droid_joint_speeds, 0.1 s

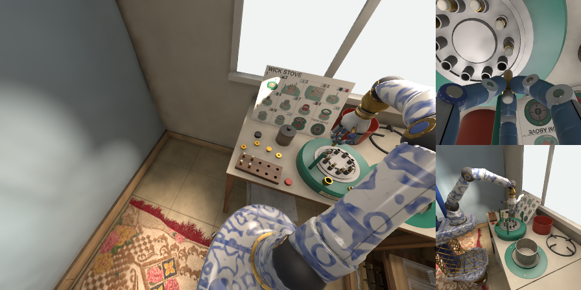R joints 34 38 23 78 -16 67 -51, 556 -181 967, 0 -1 -100, 75 67 -1, 7, tips 0 -11 146, 9 5 146, -11 6 146. Torso joints 499. Base. Camera -4 173 1519, 55 18 -81, 32 -95 0

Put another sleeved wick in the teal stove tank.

[0.03, 0.12, -0.04, 0.01, -0.03, -0.12, -0.05, 1.00, 0.000, 0.000, 0.000, 0.000, 0.000, 0.000, 0.000, 0.000, 0.000, 0.000, 0.000, 0.000, 0.00]
